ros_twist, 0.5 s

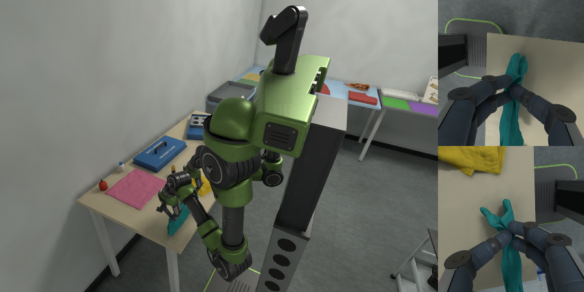R 371 -97 132, -11 0 -99, -99 2 11, 0, tips 0 -7 144, 12 5 146, -12 6 146. L 372 97 131, -11 0 -99, 99 1 -11, 0, tips 0 7 145, 12 -7 146, -12 -5 146. Base. Camera -83 687 1014, 32 -76 -56, -90 -42 6

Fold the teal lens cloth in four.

right_twist: {linear: {x: -0.016, y: 0.002, z: 0.001}, angular: {x: 0.00, y: -0.01, z: -0.01}}
right_gripper: {position: 0.000}
right_thumb: {thumb_x: 0.000, thumb_y: 0.000, thumb_z: 0.000}
right_index: {index_x: 0.000, index_y: 0.000, index_z: 0.000}
right_middle: {middle_x: 0.000, middle_y: 0.000, middle_z: 0.000}
left_twist: {linear: {x: -0.017, y: 0.001, z: 0.001}, angular: {x: 0.00, y: 0.00, z: 0.00}}
left_gripper: {position: 0.000}
left_thumb: {thumb_x: 0.000, thumb_y: 0.000, thumb_z: 0.000}
left_index: {index_x: 0.000, index_y: 0.000, index_z: 0.000}
left_middle: {middle_x: 0.000, middle_y: 0.000, middle_z: 0.000}
cmd_vel: {linear: {x: 0.000, y: 0.000}, angular: {z: 0.000}}
